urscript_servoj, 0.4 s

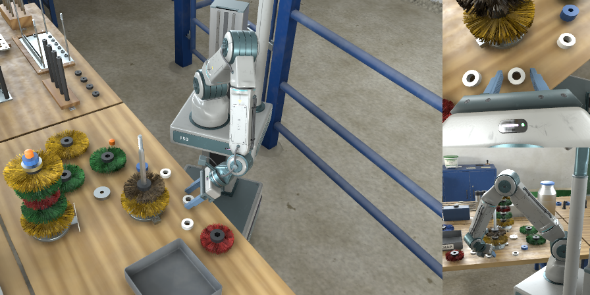R joints -38 36 -9 119 -54 50 -35, 490 71 819, 24 -67 -71, -94 -34 1, 59. Torso joints 441. Base. Camera 1478 436 1944, -73 -20 -65, -30 95 5
servoj([-0.6597, 0.6312, -0.1587, 2.0755, -0.9499, 0.8792, -0.6105])
rq_move(119)
set_torso([0.441])
set_base([0.000, 0.000, 0.0000])

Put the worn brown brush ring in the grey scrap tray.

servoj([-0.6117, 0.5015, -0.1444, 2.0334, -0.8770, 0.9856, -0.7751])
set_base([0.000, 0.000, 0.0002])
